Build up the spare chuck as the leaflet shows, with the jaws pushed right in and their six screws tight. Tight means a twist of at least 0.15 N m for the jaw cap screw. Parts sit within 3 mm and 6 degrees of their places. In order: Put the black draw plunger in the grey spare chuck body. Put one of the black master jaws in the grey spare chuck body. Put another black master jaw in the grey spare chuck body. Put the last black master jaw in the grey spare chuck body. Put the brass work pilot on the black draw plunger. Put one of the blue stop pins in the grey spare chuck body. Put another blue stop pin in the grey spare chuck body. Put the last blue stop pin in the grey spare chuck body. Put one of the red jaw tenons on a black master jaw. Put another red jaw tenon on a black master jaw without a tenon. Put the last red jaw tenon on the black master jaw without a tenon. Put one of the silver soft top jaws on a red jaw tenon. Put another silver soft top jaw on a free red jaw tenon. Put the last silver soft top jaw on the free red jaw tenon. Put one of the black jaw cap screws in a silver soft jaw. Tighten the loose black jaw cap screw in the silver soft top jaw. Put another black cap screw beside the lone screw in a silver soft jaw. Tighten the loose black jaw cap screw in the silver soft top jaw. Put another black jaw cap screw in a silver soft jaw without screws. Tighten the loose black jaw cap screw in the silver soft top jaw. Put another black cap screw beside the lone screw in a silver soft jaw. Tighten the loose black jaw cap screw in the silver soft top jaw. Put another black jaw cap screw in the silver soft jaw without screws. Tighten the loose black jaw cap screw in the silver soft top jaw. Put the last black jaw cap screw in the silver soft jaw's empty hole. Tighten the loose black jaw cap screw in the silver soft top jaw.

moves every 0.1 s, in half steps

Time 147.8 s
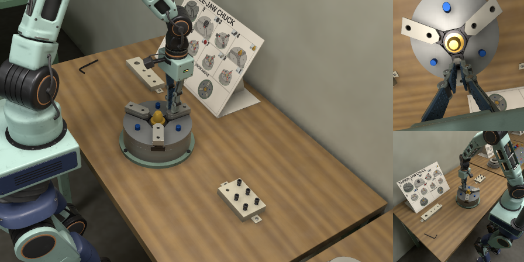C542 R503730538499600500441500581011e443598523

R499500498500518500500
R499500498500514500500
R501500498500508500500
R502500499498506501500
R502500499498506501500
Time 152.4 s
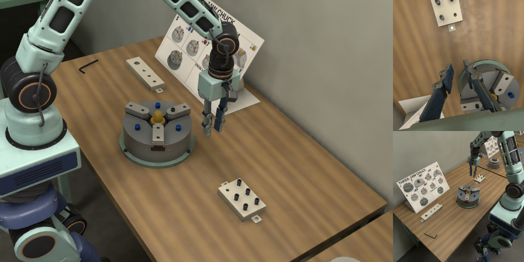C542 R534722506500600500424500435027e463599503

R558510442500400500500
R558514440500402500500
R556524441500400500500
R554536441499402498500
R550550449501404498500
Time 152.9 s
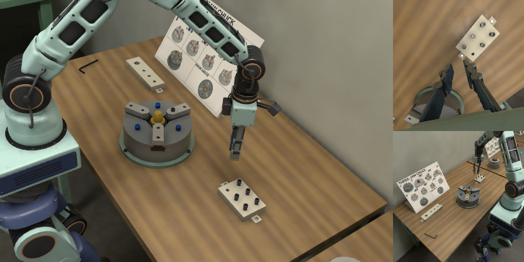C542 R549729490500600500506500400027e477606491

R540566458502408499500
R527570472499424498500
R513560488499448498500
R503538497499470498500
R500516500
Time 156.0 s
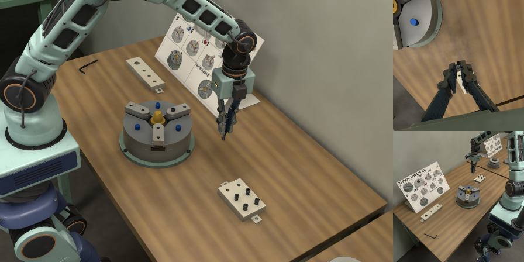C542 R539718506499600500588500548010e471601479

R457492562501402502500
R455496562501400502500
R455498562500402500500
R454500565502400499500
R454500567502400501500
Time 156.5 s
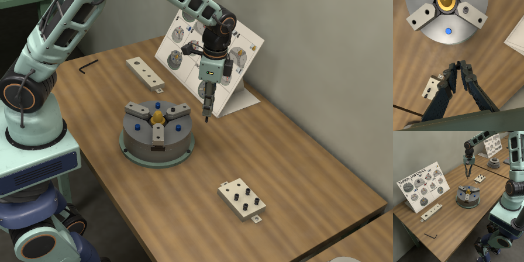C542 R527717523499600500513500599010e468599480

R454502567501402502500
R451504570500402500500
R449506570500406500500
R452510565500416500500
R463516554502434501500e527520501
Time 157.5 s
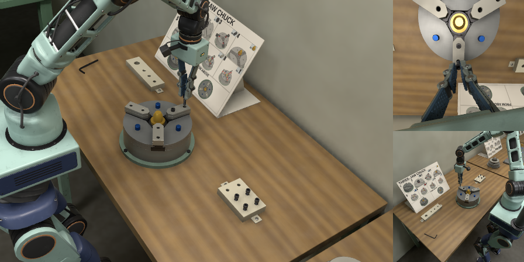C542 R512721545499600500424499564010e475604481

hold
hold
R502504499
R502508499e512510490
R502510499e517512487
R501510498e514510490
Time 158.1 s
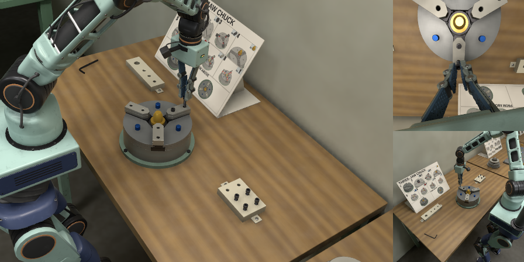C542 R512722544499600499424500564010e477606479

R500510500
R500510500
R500508500
R500510500
R500510500
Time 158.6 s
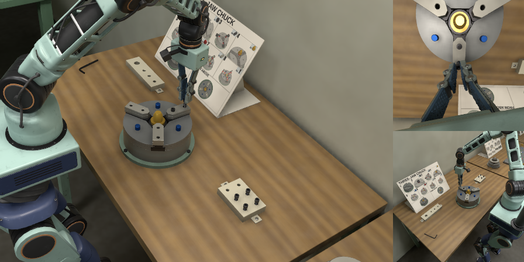C542 R512725544499600499424500565010e479607479

R500510500
R498510501
R498510501
R500510500
R500510500
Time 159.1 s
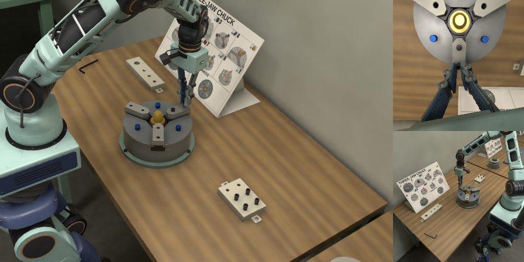C542 R512728544499600499424499565010e480608480

R500510500
R500508500
hold
R500504500
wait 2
R499502498500532500500
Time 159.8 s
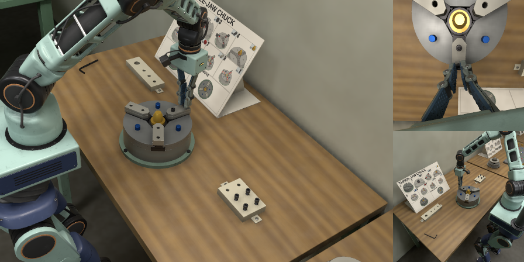C542 R512729545499600500424500565010e481609480

R499500498500568500500
R499500498500596500500
R499500498498610501500
R499500498498618501500
R499500498498620501500
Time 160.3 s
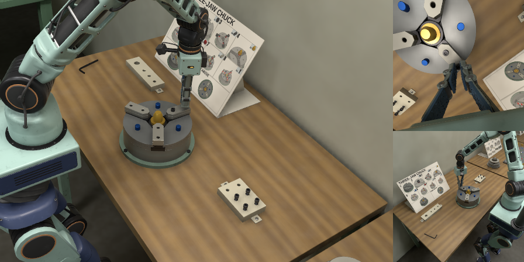C542 R512729545499600500501500600010e475604487

R499500498500618500500
R499500498498616501500
R500500500498618501500
R499500498498620501500
R499498498500618500500
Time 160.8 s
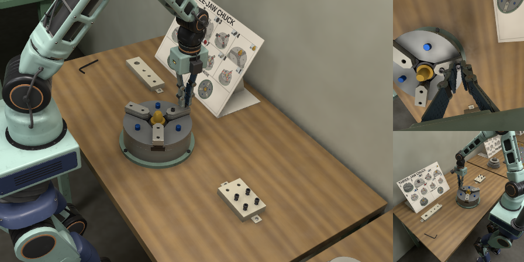C542 R512729544499600501590500543010e468601495

R499498498498616501500
R499498498498620501500
R499500498500620500500
R499498498500618500500
R499500498498618501500
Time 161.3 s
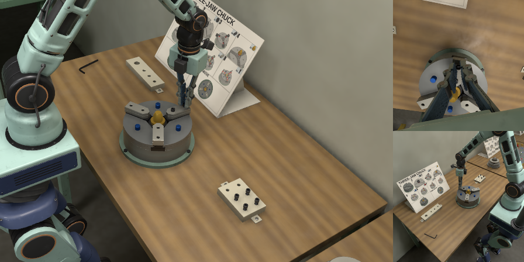C542 R512729544500600501579501438010e463599503

R499500498498618501500
R499500498500618500500
R499498498500618500500
R499498498500620500500
R499498498500616500500
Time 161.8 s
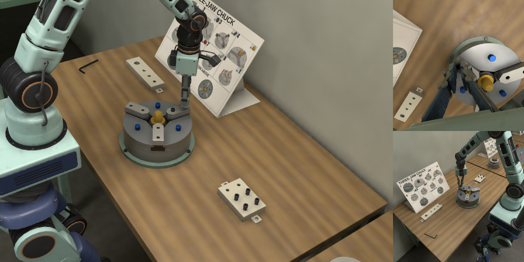C542 R512729544500600500479500402010e458599510

R499500498500618500500
R499500498500618500500
R499500498500618500500
R499500498500618500500
R499500498500618500500e486506523
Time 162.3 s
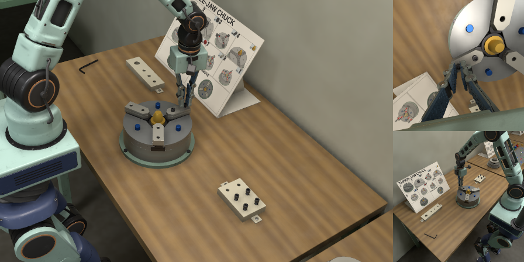C542 R512729544500600500403500476010e453600518

R499500498498618501500
R499500498498616501500
R499500498500616500500
R499498498500614500500
R499498498498588501500
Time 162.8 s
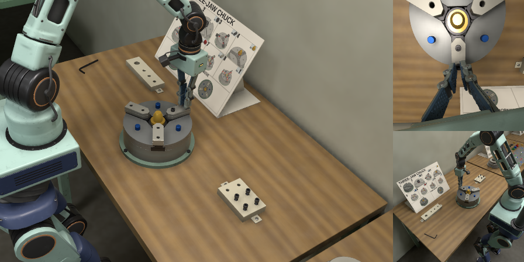C542 R512729544499600501434499575010e449602525

R499500498498558501514
R499500498498528501509
hold
R501500502500500500500
R501500502500494500500
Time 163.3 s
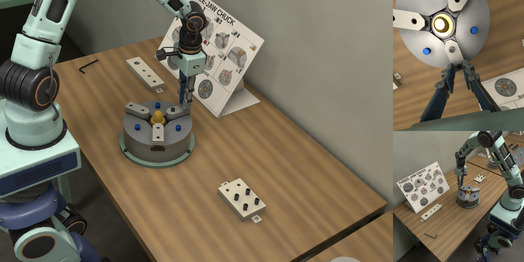C542 R512729544499600500457500590020e448603527

R500500500500468500500
R499500498500434500500
R499500498500406500500
R500500500500390500500
R500500500500382500500
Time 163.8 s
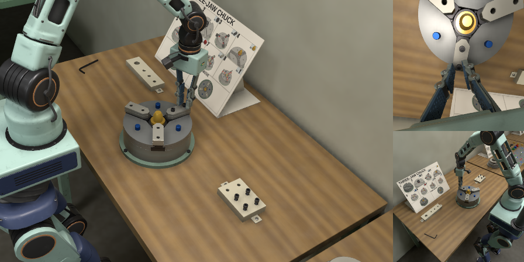C542 R512729544499600499411500545020e451601523

R500498500500382500500
R500500500500380500500
R500500500500380500500
R502500499500380500500
R502500499500380500500
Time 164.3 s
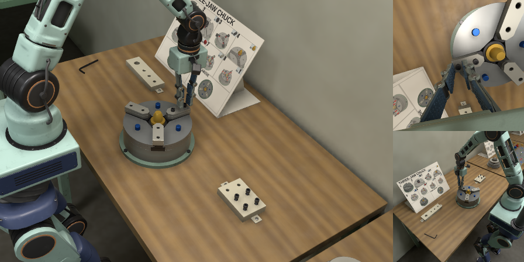C542 R512729544500600499421500439020e455599515

R501500502501382502500
R501500502501382502500
R500500500500382500500
R500500500500382500500
R500500500500380500500
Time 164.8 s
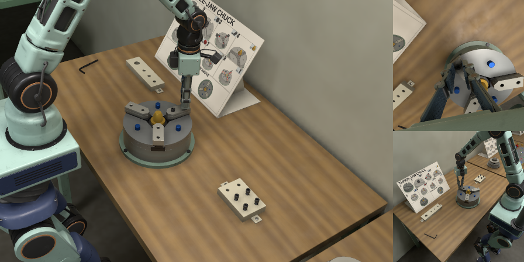C542 R512729544500600500520500402020e460599508

R500500500500382500500
R498500501500384500500
R498500501500382500500
R500500500501382502500
R500500500498382501500
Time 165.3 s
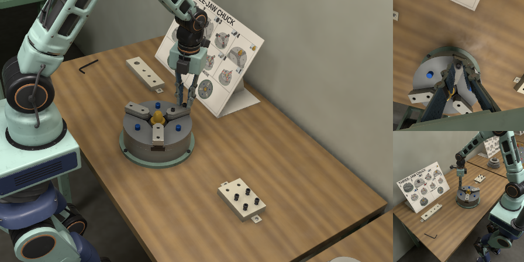C542 R512729544500600501597501475020e464599501

R500500500500380500500
R498500501500382500500
R500500500500382500500
R500502500500380500500
R500500500500380500500
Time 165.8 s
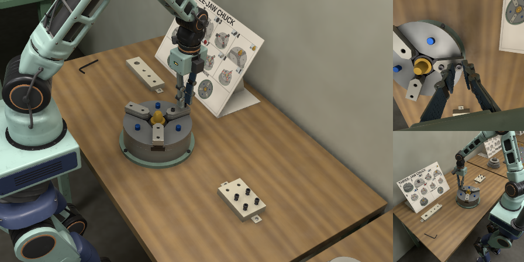C542 R512729544499600500565501576020e470601494

R500500500500380500500
R500500500500380500500
R500500500500386500500
R499500498500412500500
R500500500500442500480
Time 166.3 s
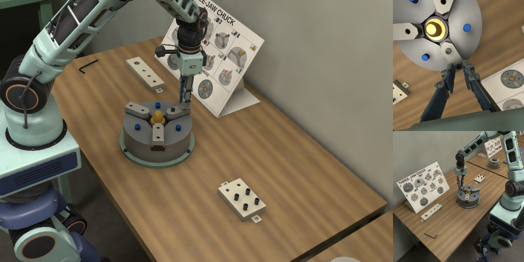C542 R512729544499600499468500595020e476605486

R500500500500470500500
R500500500
hold
hold
hold
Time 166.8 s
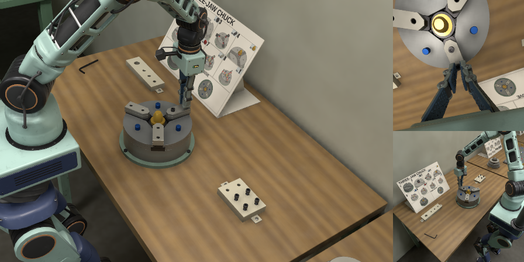C542 R512729544499600500456500590010e476605485

R499500498500534500500
R500500500500570500500
R500500500500594500500
R500500500500610500500
R500500500500618500500
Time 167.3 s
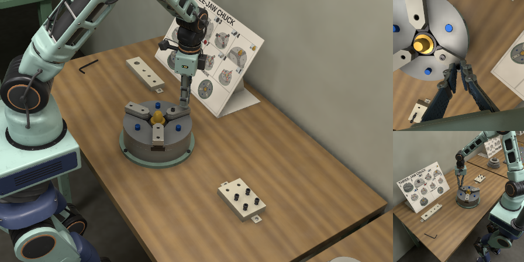C542 R512729545499600500531500595010e473603490

R500500500500620500500
R500500500500620500500
R499500498500620500500
R499500498500620500500
R499500498498618501500
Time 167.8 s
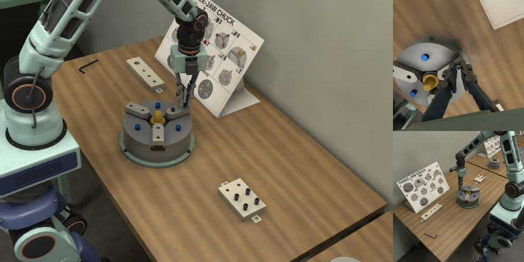C542 R512729545500600501599500513010e466600498

R499500498498618501500
R499500498500620500500
R499500498500618500500
R499500498501616502500
R499500498501616502500
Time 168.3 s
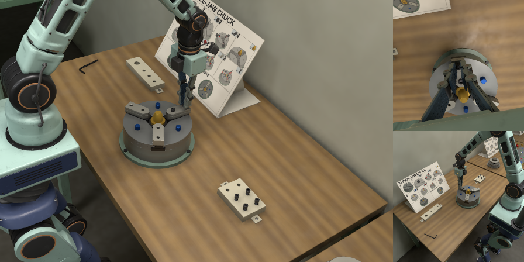C542 R512729545500600501556501417010e461599505

R499500498500618500500
R499500498498620501500
R499500498498620501500
R499500498500618500500
R499500498500620500500
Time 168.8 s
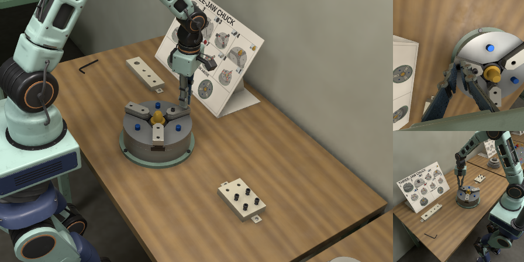C542 R512729544500600500450500414010e456599513

R499500498500620500500
R499500498498620501500e486504523
R499500498498618501500
R499500498500618500500
R499500498500620500500
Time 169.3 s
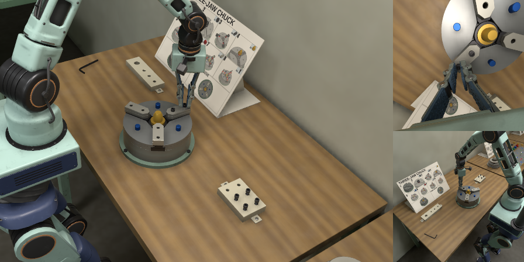C542 R512729544499600500400499508010e452600519

R499500498500618500500
R499500498498618501500
R499500498498614501500
R499500498498588501500
R499500498498558499514
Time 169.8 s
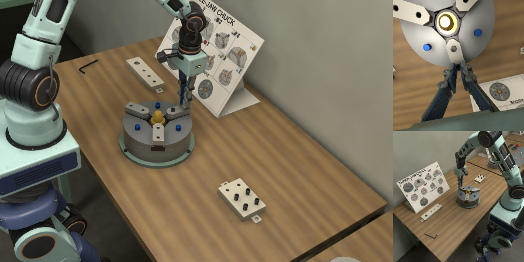C542 R512729544499600500450499587010e448603527

R499500498498528499509e490506517
R499500498500508500500
hold
R501502502500494500500
R501500502500466500500
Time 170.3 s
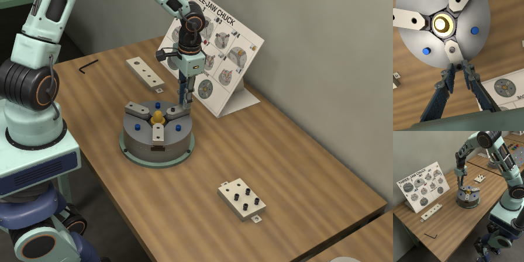C542 R512729544499600500452500588020e447603529

R500500500500434500500
R501500498500408500500
R500500500500390500500
R500500500500382500500
R502500499500382500500
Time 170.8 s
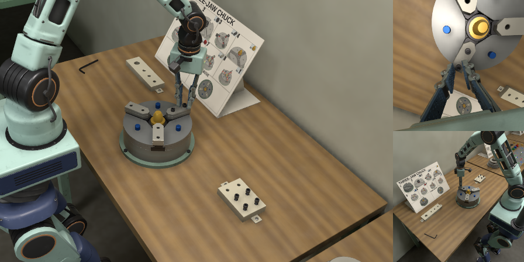C542 R512729544499600499401500512020e451601522

R502498499500382500500
R500498500500382500500
R500500500500382500500
R501500502500382500500
R501500502500380500500
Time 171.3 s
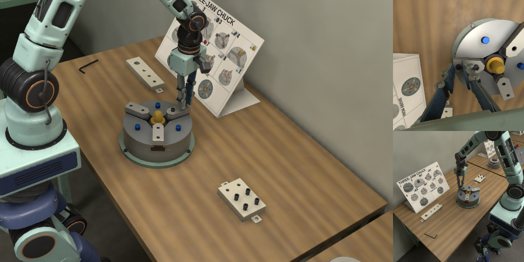C542 R512729544500600500445500416020e455599515

R500500500500384500500
R500500500501382502500
R500500500501382502500
R500500500500380500500
R500500500500382500500
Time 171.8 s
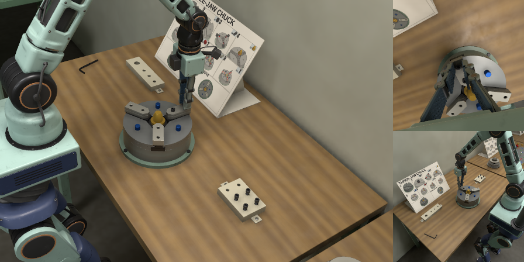C542 R512729544500600500551500414020e460599507

R500500500500382500500
R500502500500382500500
R498500501500382500500
R498500501500382500500
R500500500500382500500
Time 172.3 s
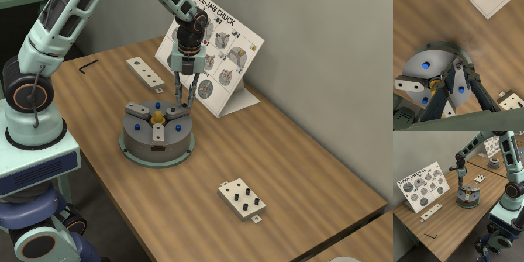C542 R512729544499600500600501508020e465599500

R500500500500382500500
R500500500500380500500
R500500500500382500500
R500500500500380500500
R500500500500380500500
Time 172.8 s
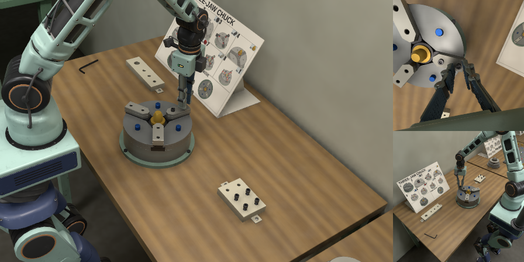C542 R512729544499600500536500593020e471602493

R500502500500382500500
R500500500500386500500
R500500500500410500500
R499500498500442500480
R500500500500470500500
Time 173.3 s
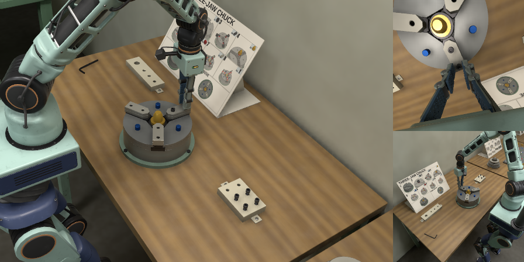C542 R512729544499600499458500591020e476605486

hold
R500500500
hold
hold
hold
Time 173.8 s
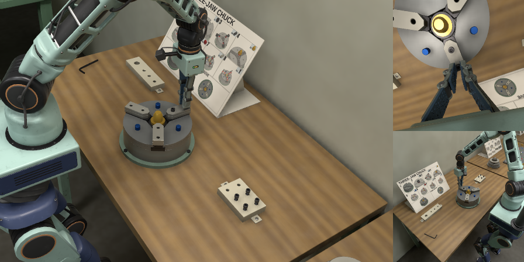C542 R512729544499600500456500590010e476605486

hold
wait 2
R500500500500532500500
R500500500500568500500
R500500500500596500500
R500500500500612500500
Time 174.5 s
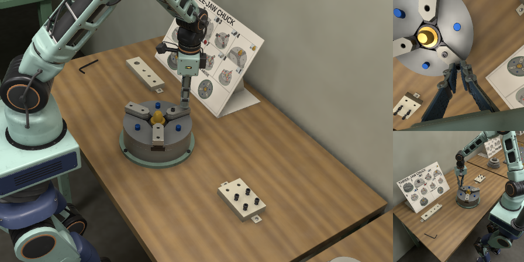C542 R512729545499600500509500600010e473603489

R500500500500618500500
R500500500500618500500
R502500499500620500500
R501500498498620501500
R501500498498618501500
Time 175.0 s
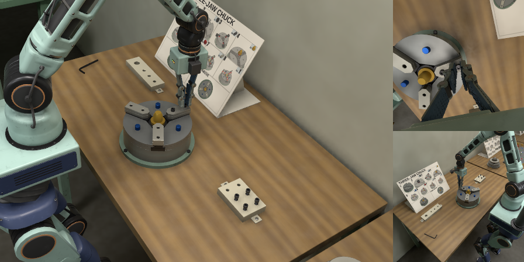C542 R512729545499600501594501535010e467600497

R501500498500618500500
R499500498500620500500
R499500498498618501500
R499500498498618501500
R499500498500618500500
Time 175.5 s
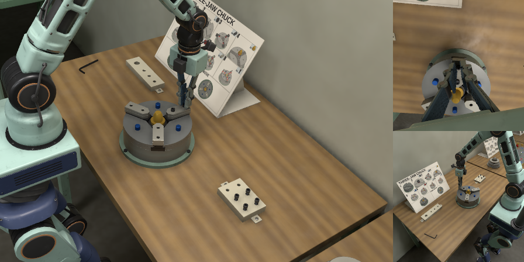C542 R512729545500600501573500431010e462599505

R499500498500618500500
R499500498500620500500
R499500498500620500500
R499500498500618500500
R499500498500620500500
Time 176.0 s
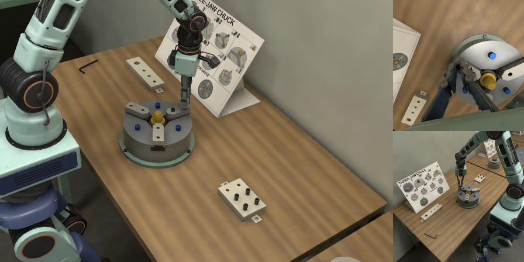C542 R512729544500600500470500405010e457599512

R499500498500620500500
R499500498500618500500
R499500498500618500500
R498500499500620500500
R498500499500620500500e486506525
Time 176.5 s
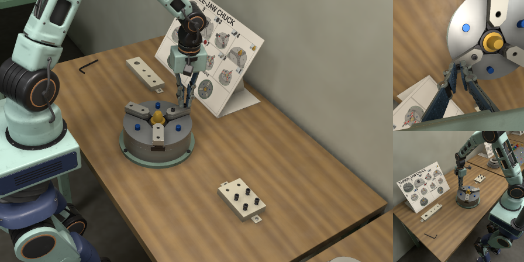C542 R512729544500600500401500486010e452600520

R499500498500618500500
R499500498500618500500
R500500500500618500500
R500500500498612501500
R500500500498588501500
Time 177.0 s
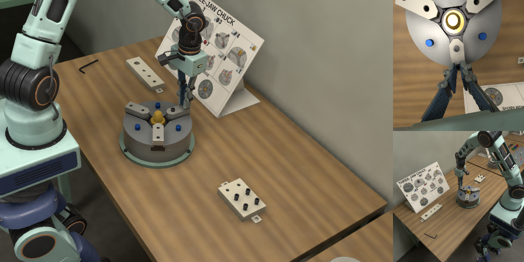C542 R512729544499600500440499580010e448603527

R500500500500560500515
R499500498499530498509
hold
hold
R501500502500494500500
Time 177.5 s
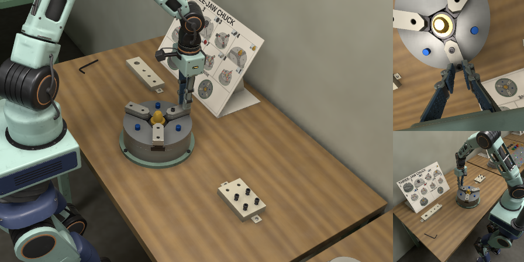C542 R512729544500600500457500590020e446603530

R501500502500466500500
R500500500500434500500
R501500498500406500500
R499500498500390500500
R500500500500382500500
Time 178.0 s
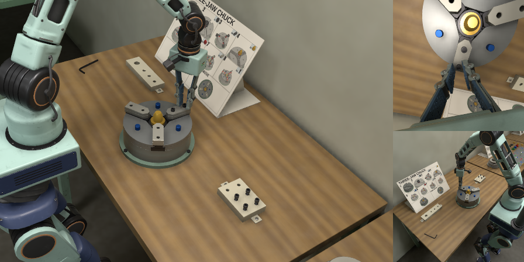C542 R512729544500600500406500534020e449601525

R500500500500380500500
R502500499500382500500
R502500499500382500500
R501500502498380501500
R501500502498382501500
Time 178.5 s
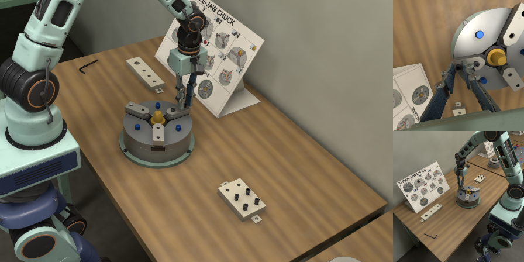C542 R512730544500600499428500431020e454600517

R501500502501382502500
R500500500501380502500
R500500500500380500500
R498500501500382500500
R500500500500380500500
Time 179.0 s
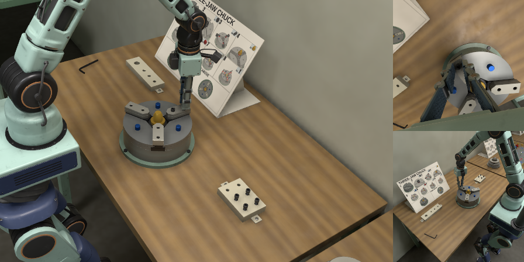C542 R512730544500600500531500405020e459599509

R500500500500382500500
R500500500500382500500
R500500500501380502500
R500500500501382502500
R500500500500382500500
